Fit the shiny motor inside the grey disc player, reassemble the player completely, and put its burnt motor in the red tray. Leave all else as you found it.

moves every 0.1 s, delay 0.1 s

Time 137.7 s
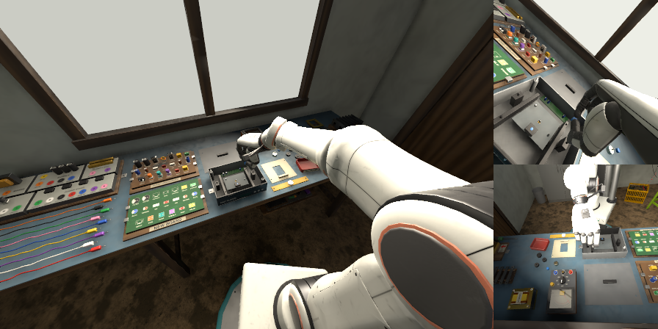C546 R499634382495600507445491583000t525553655i526581657m509564589r486561579l469559572e538532258 E504545

R547500524
R547500524
R547500524
R546500523
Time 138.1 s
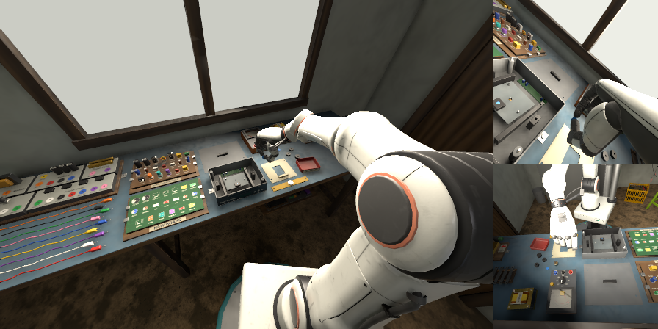C546 R519634393495600507445491583000t525553655i526581657m509564589r486561579l469559572e539533268 E504545

R546499523
R546500524
R546500524
R546500523
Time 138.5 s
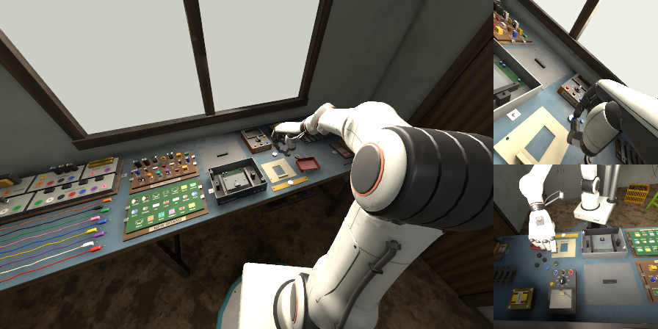C546 R540634404495600507445492583000t525553655i526581657m509564589r486561579l469559572e543535280 E504545

R545500523
R545504523
R542508522
R537516518
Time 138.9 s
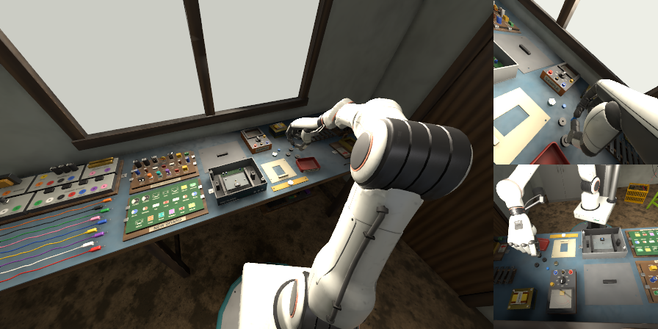C546 R559635415495600506445492583000t525553655i526581657m509564589r486561579l469559572e551541292 E504545

R529522514501500499500
R518524509
R510523505
R504519502
